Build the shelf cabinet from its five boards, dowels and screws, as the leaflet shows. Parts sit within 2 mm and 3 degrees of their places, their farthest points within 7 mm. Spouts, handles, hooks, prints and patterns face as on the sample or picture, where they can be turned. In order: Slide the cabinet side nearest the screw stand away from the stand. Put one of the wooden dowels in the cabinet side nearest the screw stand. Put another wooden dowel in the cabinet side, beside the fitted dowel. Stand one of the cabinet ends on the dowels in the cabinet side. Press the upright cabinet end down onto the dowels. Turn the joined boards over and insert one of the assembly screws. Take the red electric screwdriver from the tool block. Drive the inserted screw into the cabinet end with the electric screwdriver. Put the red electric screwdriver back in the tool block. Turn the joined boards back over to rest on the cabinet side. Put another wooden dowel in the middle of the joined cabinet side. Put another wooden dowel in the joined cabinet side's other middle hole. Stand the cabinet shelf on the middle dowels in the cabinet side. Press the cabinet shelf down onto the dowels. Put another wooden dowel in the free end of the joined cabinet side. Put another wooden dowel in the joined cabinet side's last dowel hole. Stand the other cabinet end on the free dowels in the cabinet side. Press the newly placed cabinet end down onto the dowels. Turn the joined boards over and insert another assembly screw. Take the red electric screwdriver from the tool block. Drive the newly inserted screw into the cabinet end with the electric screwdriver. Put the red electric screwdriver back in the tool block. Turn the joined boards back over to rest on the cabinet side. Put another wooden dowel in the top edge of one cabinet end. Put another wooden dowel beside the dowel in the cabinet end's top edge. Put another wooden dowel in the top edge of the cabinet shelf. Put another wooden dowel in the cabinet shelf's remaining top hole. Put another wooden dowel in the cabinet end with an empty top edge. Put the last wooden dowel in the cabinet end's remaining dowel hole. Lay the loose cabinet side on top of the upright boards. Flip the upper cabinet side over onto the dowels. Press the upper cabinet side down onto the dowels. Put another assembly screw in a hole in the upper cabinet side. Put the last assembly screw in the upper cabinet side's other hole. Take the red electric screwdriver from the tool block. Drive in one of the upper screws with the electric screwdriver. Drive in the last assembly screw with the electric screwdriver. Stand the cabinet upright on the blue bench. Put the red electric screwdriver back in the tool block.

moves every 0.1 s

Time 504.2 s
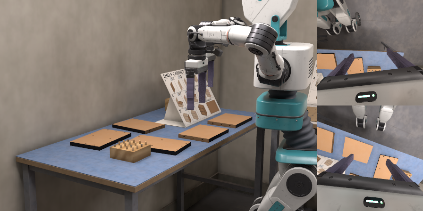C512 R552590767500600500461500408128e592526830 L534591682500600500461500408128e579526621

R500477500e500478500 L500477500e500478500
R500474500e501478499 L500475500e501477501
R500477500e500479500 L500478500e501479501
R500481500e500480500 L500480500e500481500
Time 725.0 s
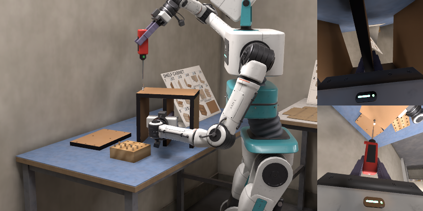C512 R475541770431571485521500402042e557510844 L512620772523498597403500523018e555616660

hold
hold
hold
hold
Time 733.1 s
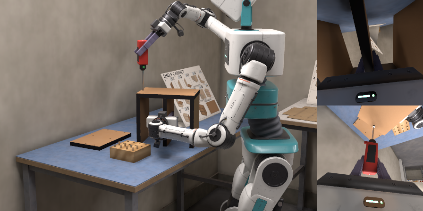C512 R475552770432571483524499403042e556515847 L512620772523498597403500523018e555616660

R499510502
hold
hold
hold
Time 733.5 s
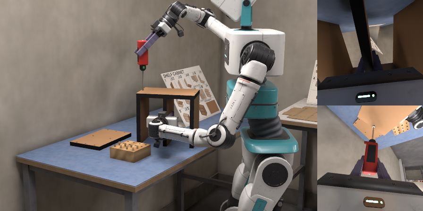C512 R475553770432571483524499403042e556516847 L512620772523498597403500523018e555616660

hold
hold
hold
hold
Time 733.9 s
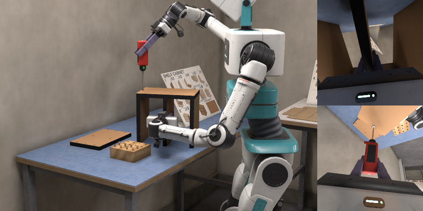C512 R475553770432571483524499403042e556516847 L512620772523498597403500523018e555616660

hold
hold
hold
hold
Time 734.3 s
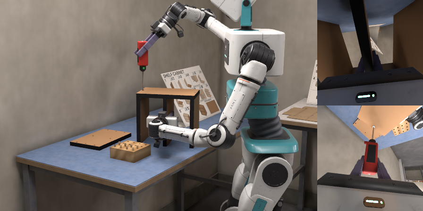C512 R475553770432571483524499403042e556516847 L512620772523498597403500523018e555616660

hold
hold
hold
hold
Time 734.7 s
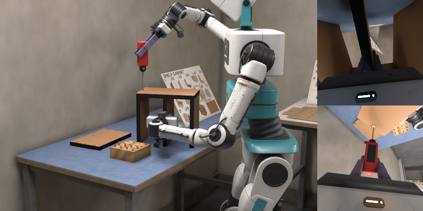C512 R475554770432571483524499403042e556516847 L512620772523498597403500523018e555616660

hold
hold
R499504502
hold
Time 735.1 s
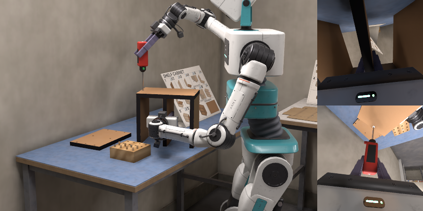C512 R475554770432571483524499403042e556516847 L512620772523498597403500523018e555616660

R499505502
hold
R499505502
hold
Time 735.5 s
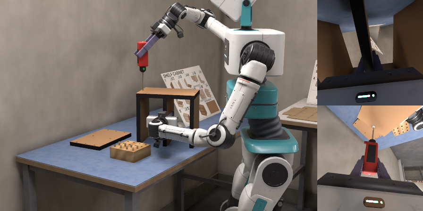C512 R475554770432571482525500403042e556516847 L512620772523498597403500523018e555616660

R499506502
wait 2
R499507502
hold
Re499497498
R499508502
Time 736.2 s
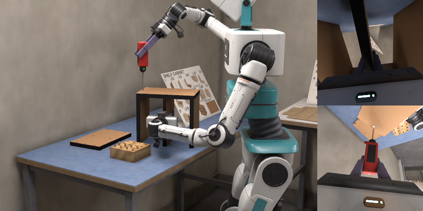C512 R475554770432571483524500403042e557516847 L512620772524498597403500524018e555616660

hold
R498509502
hold
R499510502
R499510502
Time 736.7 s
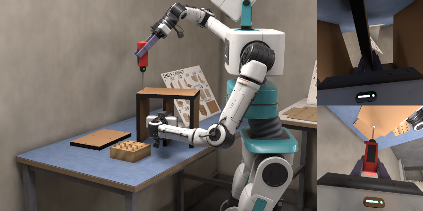C512 R475554770432571483524500403042e557515847 L512620772524498597403500524018e555616660

hold
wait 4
R499504501499502499500
R499497501500500500500
R500488501500502500500
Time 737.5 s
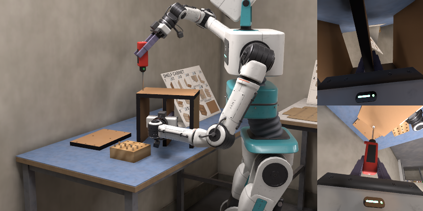C512 R475554770432571482525500403042e557516847 L512620772524498597403500524018e555616660

R500479502499504500500
R501474506498508499500
R503484513498512495500
R502493525497518492500e503489495
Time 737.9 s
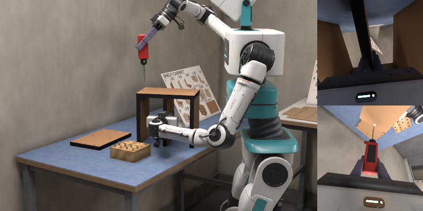C512 R475547773433573489514497401042e557512845 L512620772523498597403500523018e555616660

R503499534495523489500e503490496
R505502539495527488500e501493496
R506502541495529488500e499493495
R505502541496529488500e499494495
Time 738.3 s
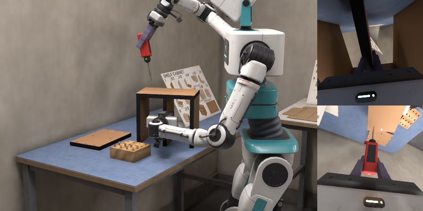C512 R477547790446584507473490404042e557508843 L512620772523498597403500523018e555616660

R505501541497530489500e497494494
R506501541498530490500e496494493
R506500541499531492500e496494493
R506500541501531493500e495495492
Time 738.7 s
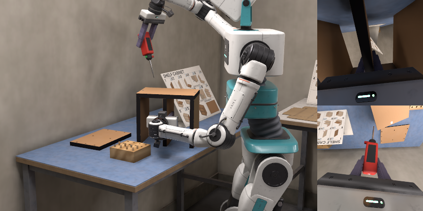C512 R480548808467592523431494427042e556506841 L512620772523498597403500523018e555616660

R506499540503531494500e493495490
R506499540505531495500e494491488
R507499540506531496500e495489486
R507498540508530497500e493493487
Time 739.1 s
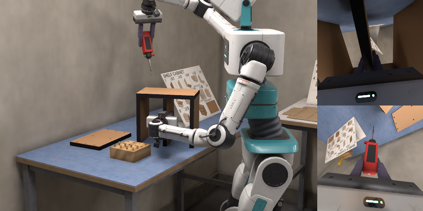C512 R483548826491591539405504468042e553502835 L512620772523498597403500523018e555616660

R506498540509530498500e489498487
R506498540511530499500e487501488
R506498540512529500500e486503487
R507499541513528500500e486502485
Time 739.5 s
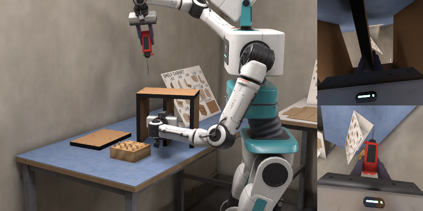C512 R486547846517583553402507520042e547503830 L512620772523498597403500523018e555616660

R509500543514528500500e485503484
R513504549514526500500e488508492
R517511554512522501500
R521519556508513501500
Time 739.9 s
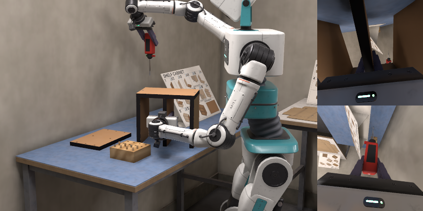C512 R493550869538572558417499555042e542507827 L512620772523498597403500523018e555616660

R524524555503505500500
R526527553e523520539
R526527551500500500500
R526528551e524523532
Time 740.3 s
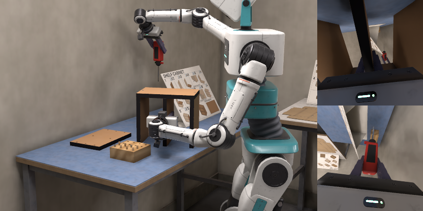C512 R503561890539571558418499557042e551515843 L512620772523498597403500523018e555616660

R525527551e523527529
R525528552e521525524
R526527552e519524520
R526527551
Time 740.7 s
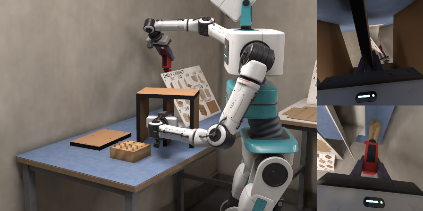C512 R514574913539571558418499557042e560526853 L512620772523498597403500523018e555616660

R525527550
R523525547
R520522542e504519505
R513519528e502517503
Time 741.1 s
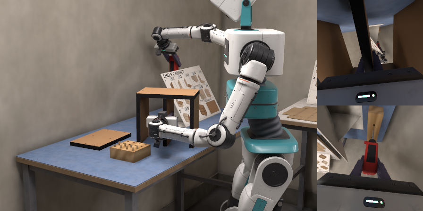C512 R525585934540571558418499557042e564534857 L512620772523498597403500523018e555616660

R506516515e499511501
R500508505
hold
R499499499
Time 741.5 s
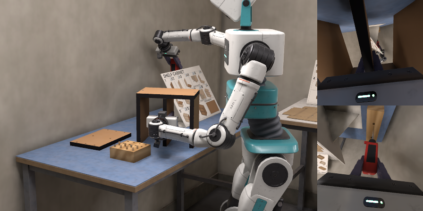C512 R527590938539571558418499557042e564538857 L512620772523498597403500523018e555616660

hold
hold
hold
R498502497
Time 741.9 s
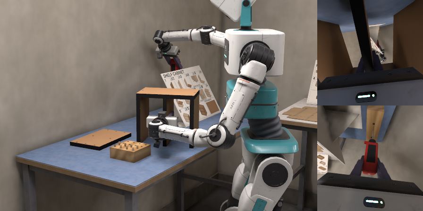C512 R527590938539571558418499557042e564538858 L512620772523498597403500523018e555616660

R497506495
R497508494
R498508495
R499509497
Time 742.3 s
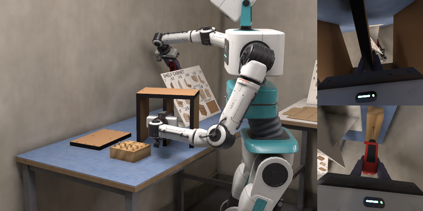C512 R526594936539571558418499557042e564539858 L512620772523498597403500523018e555616660

R500509499
R500507500
hold
hold
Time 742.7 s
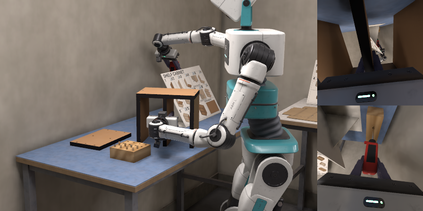C512 R526594935539571559418498557042e564539858 L512620772523498597403500523018e555616660

hold
hold
hold
hold
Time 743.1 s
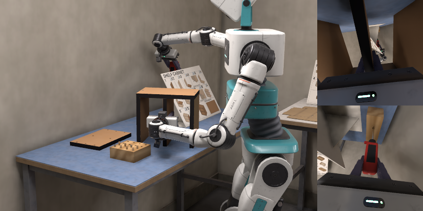C512 R526594935539571559418498557042e563539858 L512620772523498597403500523018e555616660

hold
hold
hold
hold
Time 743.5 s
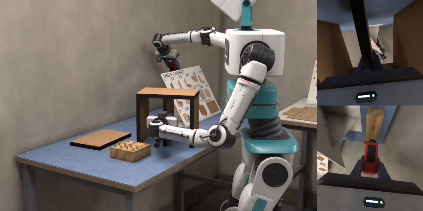C512 R526594935539571559418498557042e564539858 L512620772522498597403500523018e555616660

hold
R501501501
R501494500
R500488500
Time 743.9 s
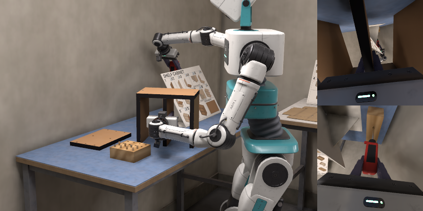C512 R526593935539571558418499557042e564539858 L512620772523498597403500523018e555616659

R500485500
R500490500
hold
hold
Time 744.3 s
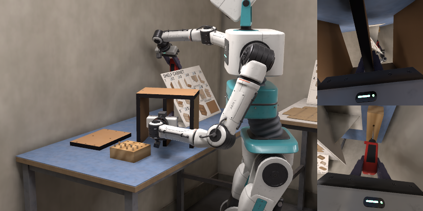C512 R526590936539571558418499557042e564537858 L512620772523498597403500523018e555616660

hold
hold
hold
hold
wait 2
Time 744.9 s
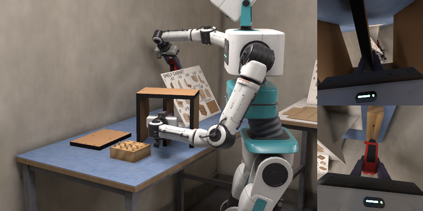C512 R526590936539571558418499557042e564537858 L512620772523498597403500523018e555616660

hold
hold
hold
R500503499
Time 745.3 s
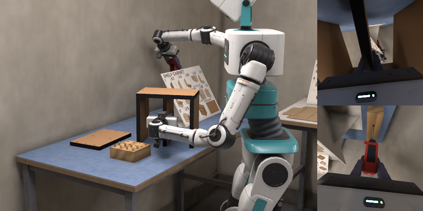C512 R526590936539571558418499557042e564537858 L512620772523498597403500523018e555616660

R500507499
R500509500
R500510500500500499500
R500509500
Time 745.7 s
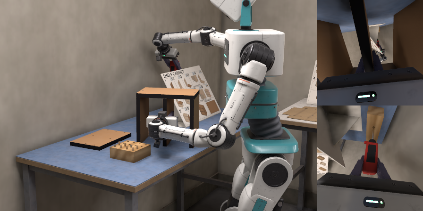C512 R526594936540571558418499557042e563539858 L512620772523498597403500523018e555616660

R500508499
R500508500
hold
hold
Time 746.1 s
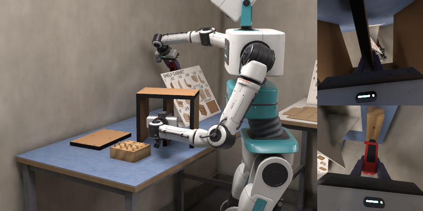C512 R526594935540570559418499557042e563540857 L512620772523498597403500523018e555616660

hold
hold
hold
hold
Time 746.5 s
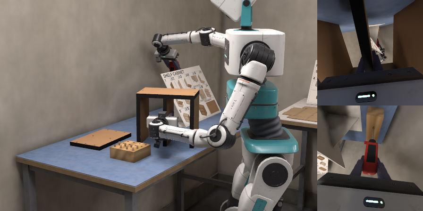C512 R526594935540570559418499557042e563540857 L512620772522498597403500522018e555616660

hold
hold
hold
hold
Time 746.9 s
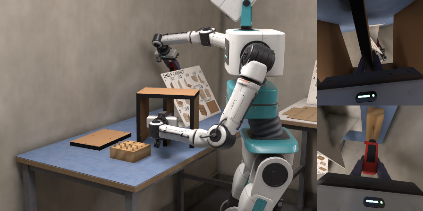C512 R526594935540570559418499557042e563540857 L512620772522497597403500522018e555616660

R501501501
R501495501
R501488501
R500485500
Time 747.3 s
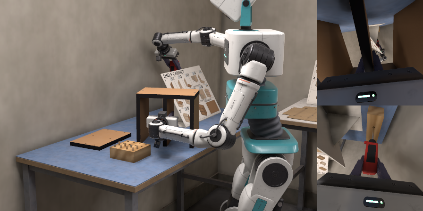C512 R526592935540571558418499557042e564539858 L512620772523497597403500523018e555616660

R500490500
hold
hold
hold
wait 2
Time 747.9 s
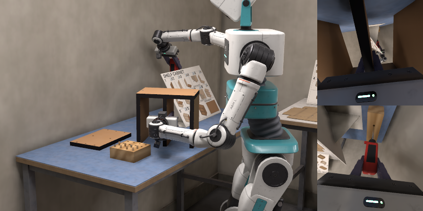C512 R526590935540571558418499557042e564538858 L512620772523497597403500523018e555616660

hold
R501499500
hold
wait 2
R500504500
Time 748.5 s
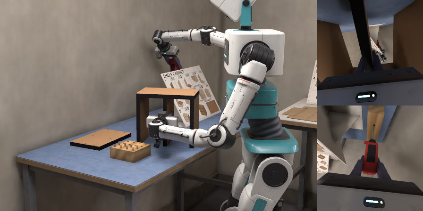C512 R526590936540571558418499557042e564538858 L512620772523498597403500523018e555616660

R500508500500500501500
R501509501
R501509501
R501509500
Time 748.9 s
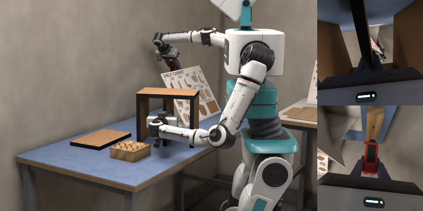C512 R527594936539571558418499557042e564539858 L512620772523498597403500523018e555616660

R500509500
hold
R500508501
hold
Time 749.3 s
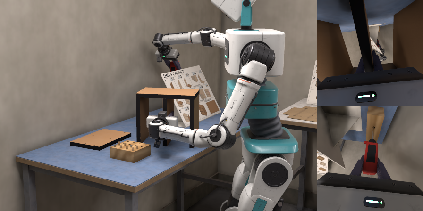C512 R527594936539571559418498557042e564540858 L512620772523498597403500523018e555616660

hold
hold
hold
hold
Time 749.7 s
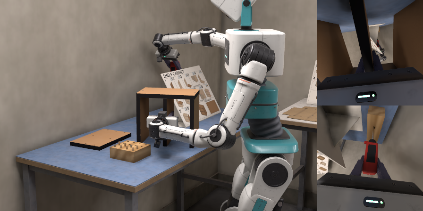C512 R527594935540571558418499557042e564540858 L512620772522498597403500522018e555616660

hold
hold
hold
hold
